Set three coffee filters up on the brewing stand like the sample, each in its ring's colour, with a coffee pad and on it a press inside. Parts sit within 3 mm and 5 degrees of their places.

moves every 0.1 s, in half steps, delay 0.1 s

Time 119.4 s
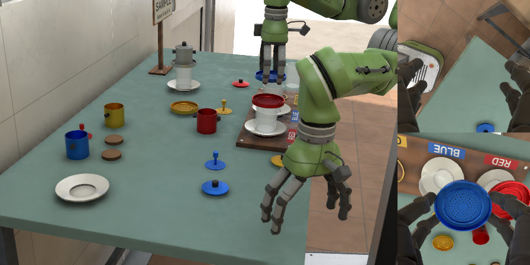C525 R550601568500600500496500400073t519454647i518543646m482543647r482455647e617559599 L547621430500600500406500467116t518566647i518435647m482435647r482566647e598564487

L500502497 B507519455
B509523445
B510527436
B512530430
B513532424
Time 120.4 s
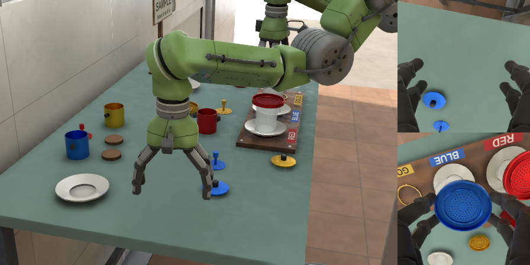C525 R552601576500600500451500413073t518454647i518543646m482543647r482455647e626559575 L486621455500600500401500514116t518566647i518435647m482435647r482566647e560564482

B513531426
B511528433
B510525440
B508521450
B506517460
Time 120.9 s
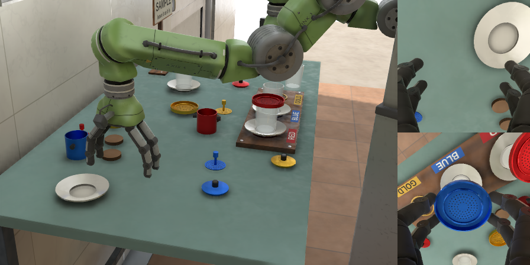C525 R554601580500600500431500427073t518454647i518543646m482543647r482455647e626559561 L460621479500600500407500537116t518566647i518435647m482435647r482566647e538564488

B504512471
B503507483
hold
hold
hold
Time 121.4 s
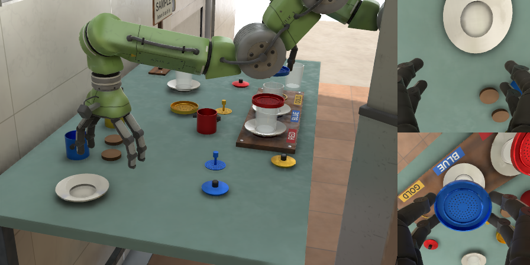C525 R555601581500600500426500433073t518454647i518543646m482543647r482455647e625559556 L454621487500600500410500544116t518566647i518435647m482435647r482566647e531564491

hold
hold
L493500490
L484500482
L469498463
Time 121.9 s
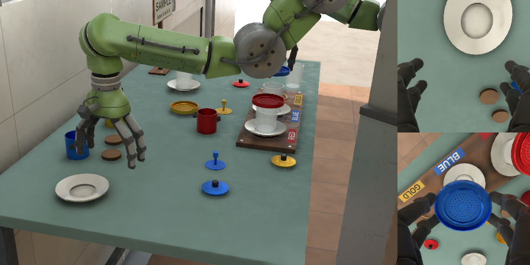C525 R555601582500600500426500433073t518454647i518543646m482543647r482455647e625559556 L453621486500600500410500544116t518566647i518435647m482435647r482566647e531564491

L458498449
L451500442
L453504445
L466508460
L484512479
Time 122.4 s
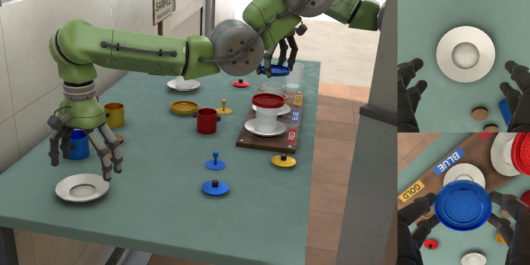C525 R555601582500600500426500433073t518454647i518543646m482543647r482455647e625559556 L442622473501600500410500544116t518566647i518435647m482435647r482566647e519562487

L497508492
hold
L504498501
hold
hold
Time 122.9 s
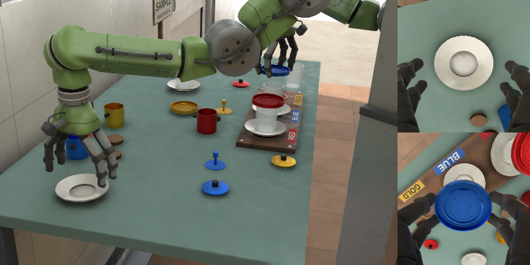C525 R555601582500600500426500433073t518454647i518543646m482543647r482455647e625559556 L441624471500600500410500544116t518566647i518435647m482435647r482566647e517562486

hold
R501508499 L501506501
R503516497 L501516501
R501526496 L503526500
R501530496t501503500i499491500m499491500r499513499 L503532500
R503532497i499491500m499491500r499513499 L503532500
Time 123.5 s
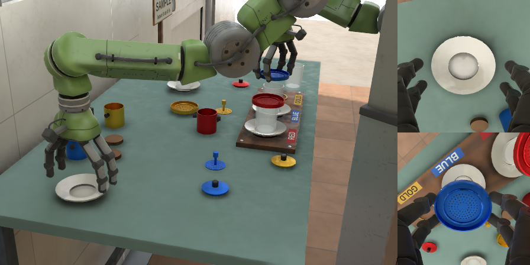C525 R554604581500600500426500433073t518454647i518543646m482543647r482455647e625561556 L441627472500600500410500544116t518566647i518435647m482435647r482566647e516563486

R503528500i499491500m499491499r499513499 L503528500
R503520500i499490500m499491499r499513499 L503518500
R503510500i499490499m499491499r499513499 L503510500
R503504500i499490499m499491499r499513499
Ri499491499m499491499r499513499
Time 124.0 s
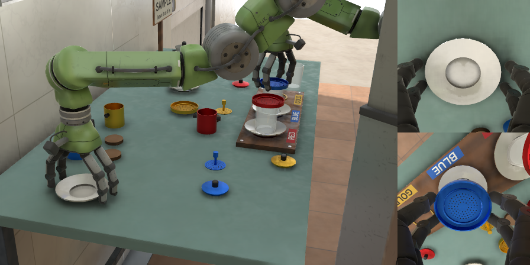C525 R554611581500600500426500433073t519454647i518543647m482542647r482455647e626563556 L441634472500600500410500544116t518566647i518435647m482435647r482566647e516564486

Ri499491499m499491499r499513499
Ri499491499m499491499r499513499 Lt500497500i500502500m500502500r500497500
Ri499491499m499491499r499513499 Lt500491500i500508500m500508500r500492500
Ri499491499m499491499r499513499 Lt500488500i500511500m500511500r500488500
Ri499491500m499491500r499513499 Li500510500m500510500
Ri499491500m499491500r499513499 Lt500501500i500503501m500503501r500497501
Ri499491500m499491500r499513499 Lt500499501i500508502m500508502r500493502
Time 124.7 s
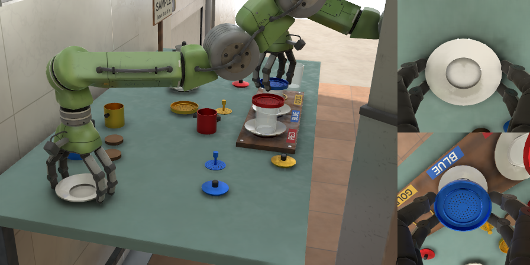C525 R554611581500600500426500433072t519454647i518543646m482542646r482455647e626563555 L441634472500600500410500544099t518557647i518442647m482442647r482557646e516564486

Ri499491499m499491499r499513499 Lt500497501i500509502m500509502r500491502
Ri499491499m499491499r499513499 Lt500495501i500508501
Ri499491499m499491499r499513499 Li500506501m500507501
Ri499491499m499491499r499513499 Lr500490501
Ri499491499m499491499r499513499
Ri499493500m499493500r499510500 Li500507501
Rt500501500i500498500m500498500r500503500 L503490503r500491501
Rt500499500i500501500m500501500r500499500 L507482507
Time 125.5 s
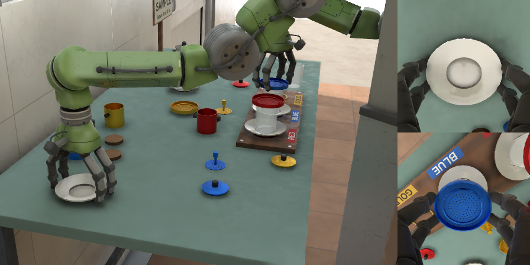C525 R554611581500600500426500433072t519454647i518543646m482542647r482455647e626563555 L441634472500600500410500544099t518558647i518443648m482443648r482557647e516564486

Rt500498500i500501500m500501500r500499500 L517474525
R503498500t500498500i500502500m500502500r500498500 L528472548
R504486501t500497500i500502500m500502500r500498500 L542474574
R504474504t500495500i500507500m500507500r500495500 L554478588
R506468520i500507500m500508500r500495500 L561482595
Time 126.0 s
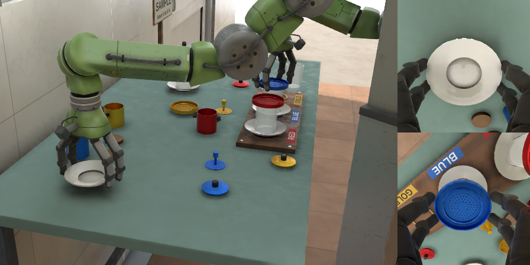C525 R554610581500600500426500433077t519452647i518545647m482544647r482453647e626563555 L445629478500600500410500544099t518558648i518443648m482443648r482557647e523565489

R506468540t499505500i500496500m500496500r500503500 L561484598
R508474568t499508500i500495500m500496500 L562486599
R511482593 L562484599
R518492609i500495500m500495500r500505500 L563484598
R525498613r500505500 L563482595
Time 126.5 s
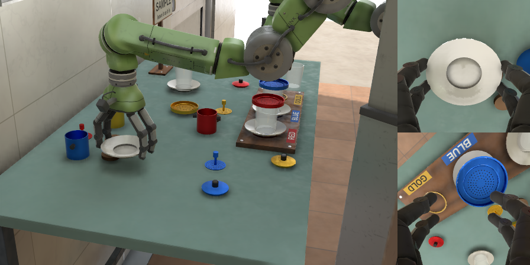C525 R556603594500600499426499433074t519455647i518545647m482546647r482453647e621560557 L461624506499600499410500544099t518558648i518443648m482443648r482557647e537566493

R532502612r500505500 L563480595
R538504609t500503500 L565478593
R545506608i500494500m500495500r500505500 L566478595
R552508603t500501500i500499500m500499500r500501500 L569476592
R559508599t500501500 L568472591
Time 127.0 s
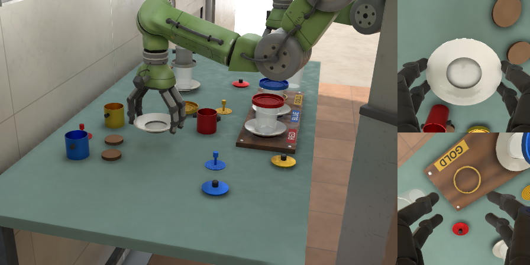C525 R563603620499600499426499433068t519458647i518541647m482541647r482459647e612559565 L476620528499600499410500544099t518558648i518443648m482443648r482557647e544566492

R563508595i500502500m500502500 L569470589
R569508592r500499500 L571470588
R573510588i500501500 L572470586
R573508579 L572470586
R566508567 L573468585
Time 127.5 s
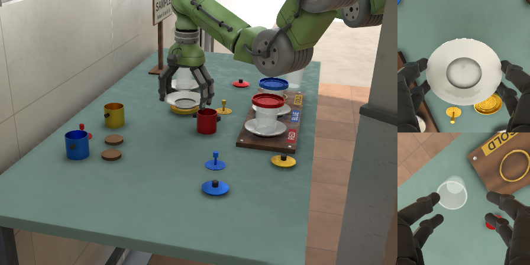C525 R580606647499600499426499433065t519459647i518540647m482541647r482460647e610558578 L495612553499600499410500544099t518558648i518443648m482443648r482557647e543565495

R549506547 L576468582
R531506526 L578468581
R516504510 L579470579
L582472579
L583474578
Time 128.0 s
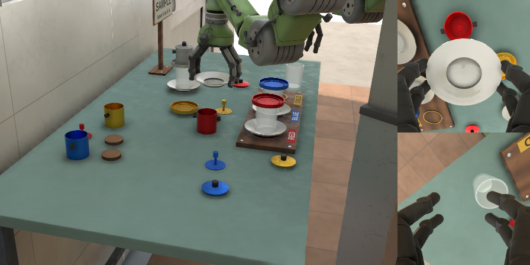C525 R591608658499600499426499433065t519459647i518540647m482541647r482460647e611557585 L514605574499600499410500544099t518558648i518443648m482443648r482557647e541563505

L585476577
L586480575
L588484574
L589490572
L590500571
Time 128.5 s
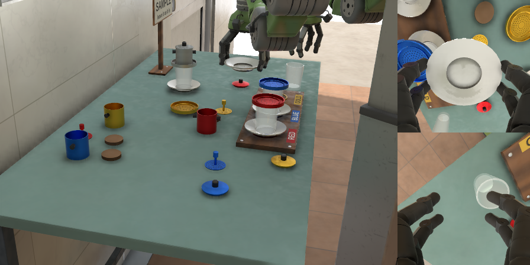C525 R591608658500600500426500433065t519459647i518541647m482541647r482460647e611557584 L536600594499600499410500544099t518558648i518443648m482443648r482557647e543559521

L589516567
L585534562
L572558552
L559576540
L540588526
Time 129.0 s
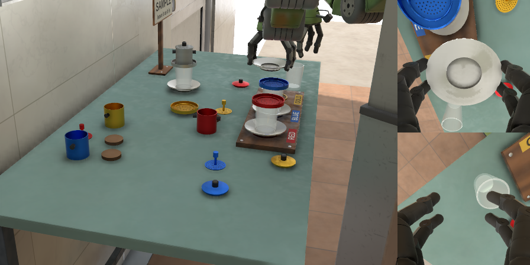C525 R592608658500600500426500433065t519459647i518541647m482541647r482460647e611557584 L558607611499600498410500544099t518558648i518443648m482443648r482557647e550558536

L524584516
L510564504
L503540500
L499518499
hold
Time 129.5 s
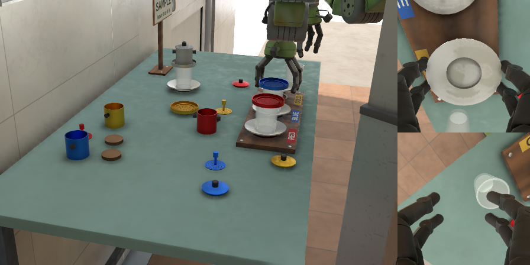C525 R591608658500600500426500433065t519459647i518541647m482541647r482460647e611557584 L564625615500600499410500544099t518558648i518443648m482443648r482557647e553559539

L499500499
hold
hold
hold
R499496496
R497496494 L499496496
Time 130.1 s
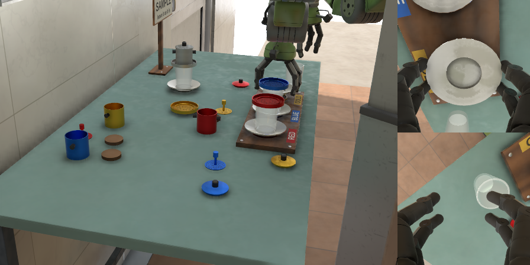C525 R592608658500600500426500433065t519459647i518541647m482541647r482460647e611557584 L564626615500600500410500544099t518558648i518443648m482443648r482557647e552560538

hold
hold
hold
L500504497
L499510496
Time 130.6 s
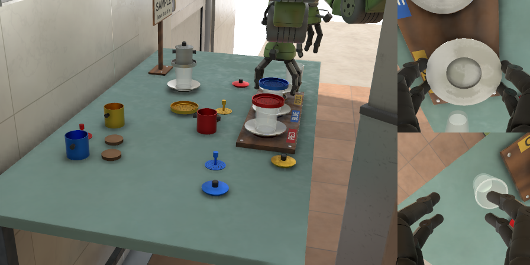C525 R591608658500600500426500433065t519459647i518541647m482541647r482460647e611557584 L563626615500600500410500544099t518558648i518443648m482443648r482557647e552560538

L499514496
L499514499
L500512500
L500506497
hold
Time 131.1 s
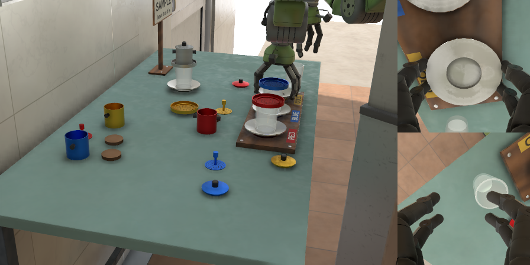C525 R591608658500600500426500433065t519459647i518541647m482541647r482460647e611557584 L563630615500600500410500544099t518558648i518443648m482443648r482557647e552560539

hold
L500498497
Li500506500
Lt500496501i500505501m500505501r500493501
Lt500499500i500502500m500502500r500498500
Lt500501500i500499500m500499500r500501500
Lt500502500i500499500m500499500r500502500
Lt500502500i500498500m500498500r500502500
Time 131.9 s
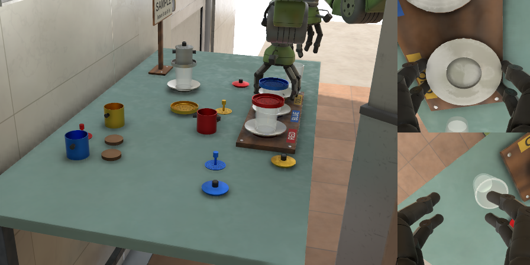C525 R591608658500600500426500433065t519459647i518541647m482541647r482460647e611557584 L563630614500600500410500544100t518558648i518443648m482442648r482558647e552560538

Lt500503500i500498500m500498500r500502500
Lt500505500i500495500m500495500r500504500
Lr500504500
Lt500502499i500496499m500496499
Lr500502499
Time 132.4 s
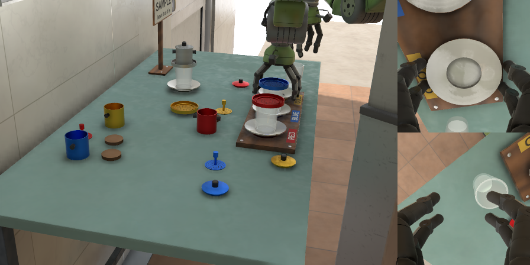C525 R591608658500600500426500433065t519459647i518541647m482541647r482460647e611557584 L563630614500600500410500544111t518564648i518438648m482437648r482563647e552560538

Lt500500499i500498499
hold
Lr500501500
L500486497
L500468497
L494440494
L486420489t500497500i500503500m500503500r500497500
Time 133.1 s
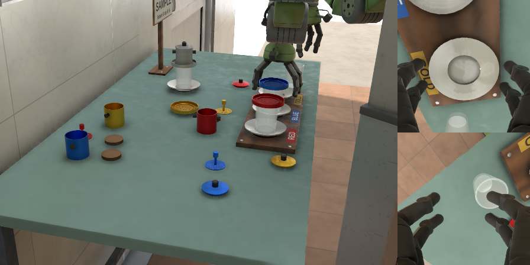C525 R591608658500600500426500433065t519459647i518541647m482541647r482460647e611557584 L563627614500600500410500544113t518565646i518435647m482436647r482565647e552560538

L466410474500498500500t500491500i500509500m500508500r500491500
L448412459500496500500t500488500i500512500m500512500r500488500
L428426445499494499500i500512500m500512500r500488500
L417444436497492500500t500494500i500512500m500512500r500488500
L408462430496492501500t500496500i500512500m500512500r500488500
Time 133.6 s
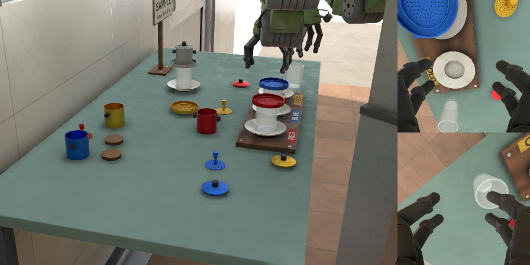C525 R591608658500600500426500433065t519459647i518541647m482541647r482460647e611557584 L551605606501600501409500541089t518553646i518448647m482448647r482552647e548561531

L407474429497494503500t500495500i500512500m500512500r500488500
L404484429499494501500t500493500i500505500m500505500r500495500
L403490428497492500500t500492500i500504500m500505500r500495500
L401494426497492500500t500491500i500502500m500502500
L403498425499492501500t500501500i500507499m500507499r500493499
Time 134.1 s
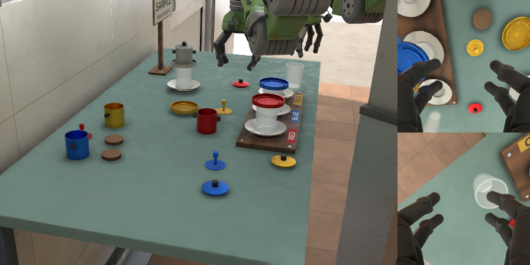C525 R591608658500600500426500433065t519459647i518541647m482541647r482460647e611557584 L529600590501600501407500536070t518545646i518459647m482459647r482541647e541562517

L403502425499492501500t500499500i500501500m500501500r500499500
L403506425499492501500t500498500i500502500m500502500r500498500
L403510428499492501500t500492500i500505500m500505500r500494500
L403512428497494503500t500497500i500499500m500499500r500501500
L403512428497494503500
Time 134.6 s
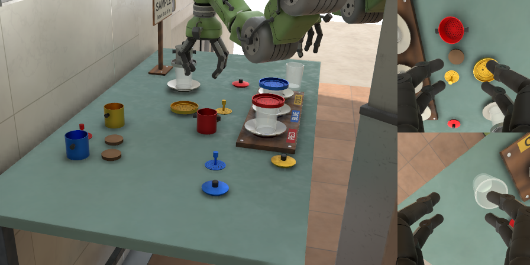C525 R591608658500600500426500433065t519459647i518541647m482541647r482460647e611557584 L502601570501600501404501528057t518538647i518465646m482465646r482535646e538562506

L403516425499492501500m500496500
L403518425499492501500
L403518428499492501500
L404518426499492501500
L403518428499492501500
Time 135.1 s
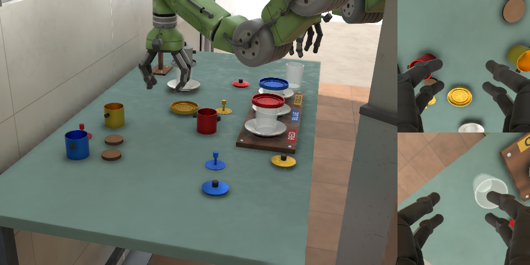C525 R591608658500600500426500433065t519459647i518541647m482541647r482460647e611557584 L480605554501600501403501523060t518538646i518462646m482462646r482538646e534563503

L404520426499494501500
L404520426500494503500
L404520426500492503500
L404520426499492501500
Re499502501 L405520428499492501500e441476497
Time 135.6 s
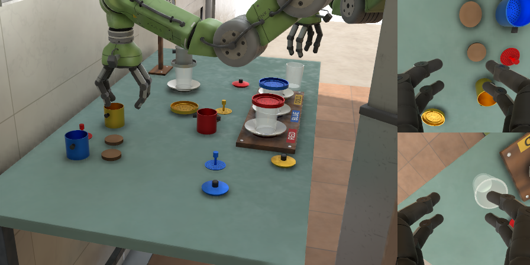C525 R591608658500600500426500433065t519459647i518541647m482541647r482460647e611557584 L453610534501600501401501516060t518538646i518462646m482462646r482538646e523562502

Re500494500 L407520429500492503500e438480494
L412522435499494504500e438486491
L422524442499494504500e442490493
L446522457
L469518474500498503500
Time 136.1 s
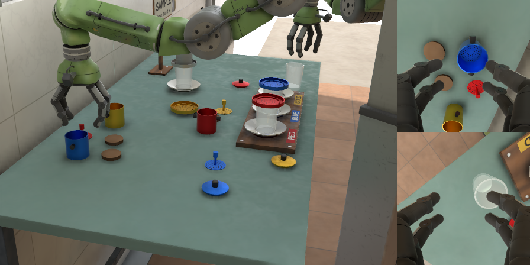C525 R591608658500600500426500433065t519459647i518541647m482541647r482460647e611557584 L433616519501600500401501510060t518538646i518462646m482462646r482538646e507558501

L489512489
hold
hold
hold
hold
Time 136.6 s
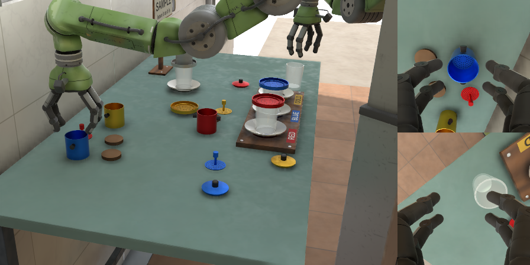C525 R591608658500600500426500433065t519459647i518541647m482541647r482460647e611557584 L429618516500600500400500510060t518538646i518462646m482462646r482538646e504557500

hold
hold
L503500500
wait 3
L503506497
L503516497
L503526497
L501532499
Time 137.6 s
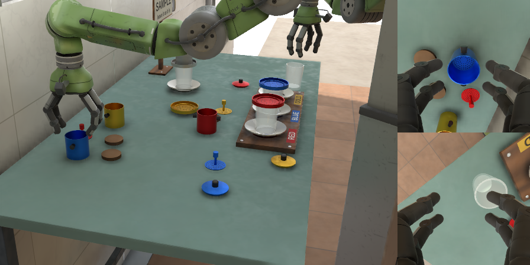C525 R591608658500600500426500433065t519459647i518541647m482541647r482460647e611557584 L429620516500600500400500510060t518538646i518462646m482462646r482538646e504558500

L501532499
L503526500
L503518500
L503510500
L501502499
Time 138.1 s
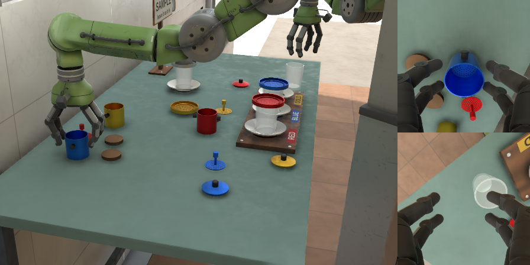C525 R591608658500600500426500433065t519459647i518541647m482541647r482460647e611557584 L429628516500600500400500510060t518538646i518462646m482462646r482538646e504559500

hold
Lt500497500i500503500m500503500r500497500
Lt500492500i500508500m500508500r500492500
Lt500488500i500512500m500512500r500488500
Lt500489500i500512500m500512500r500489500
